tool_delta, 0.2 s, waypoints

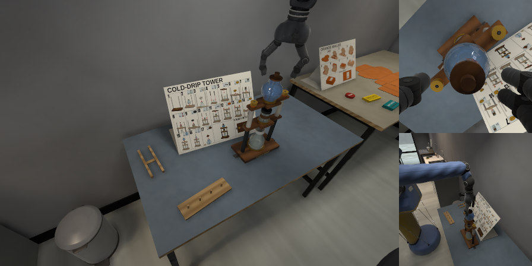R 313 320 694, -2 100 2, -95 -3 30, 89, tips 0 -57 176, 15 55 178, -15 55 178. Base. Head -10 43. Camera 773, 0 69 73, 100 0 0

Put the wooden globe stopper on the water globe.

R501502473500500500501t500499500i500500500 B500500500
